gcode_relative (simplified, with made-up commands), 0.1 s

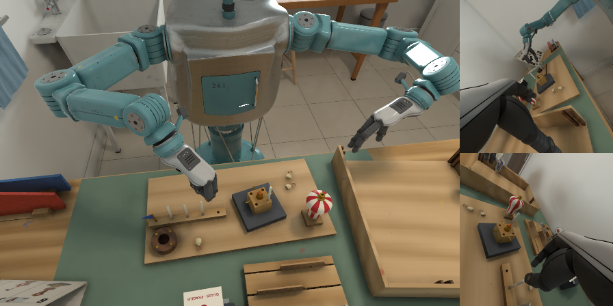R 595 -134 128, 4 4 -100, 75 66 6, 7, tips 15 31 124, 15 63 126, 7 44 75. L 509 313 133, 8 -25 -97, -33 91 -26, 96, tips 15 12 123, 21 -106 124, 4 -106 125. Base. Camera 942 -124 668, -64 10 -76, 16 99 -1

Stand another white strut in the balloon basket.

T1 G91 G1 X-0.5 Y-1.8 Z-3.8 A-0.1 B0.0 C0.8 S7.6
